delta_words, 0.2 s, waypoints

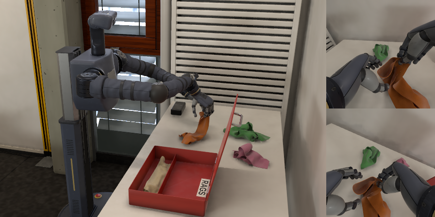R 237 798 1903, 5 97 24, 93 5 -37, 0, tips 16 43 123, 21 56 126, 4 53 124, -13 49 122, -28 51 109. L 224 834 1971, 12 78 -61, -99 7 -11, 62, tips 15 -8 125, 21 -85 125, 4 -86 125, -12 -86 122, -28 -88 109. Base. Camera 1747, 0 38 93, 100 0 0

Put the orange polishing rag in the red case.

R right 0t501515494i499488495m500496498 L right 0 close 16t500489500i500512500m500512500r500511500l500512500 B500500500
